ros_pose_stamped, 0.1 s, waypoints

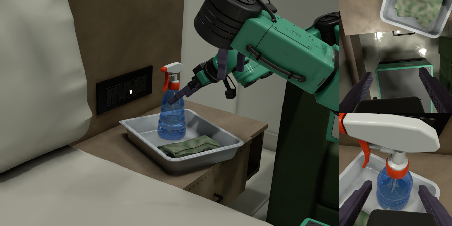R 636 -132 142, 72 0 -69, 0 -100 0, 80. L 388 41 315, 0 0 -100, 0 -100 0, 80. Camera -94 1007 624, 52 -77 -37, -82 -57 5
right_pose: {position: {x: 0.6363, y: -0.1320, z: 0.1418}, orientation: {x: -0.920, y: 0.000, z: -0.391, w: 0.001}}
right_gripper: {position: 0.0800}
left_pose: {position: {x: 0.3882, y: 0.0410, z: 0.3152}, orientation: {x: -1.000, y: 0.000, z: 0.001, w: 0.000}}
left_gripper: {position: 0.0800}

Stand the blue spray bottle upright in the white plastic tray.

right_pose: {position: {x: 0.6061, y: -0.1326, z: 0.1831}, orientation: {x: -0.921, y: -0.003, z: -0.389, w: 0.002}}
left_pose: {position: {x: 0.3881, y: 0.0403, z: 0.3153}, orientation: {x: -1.000, y: 0.000, z: 0.000, w: 0.000}}
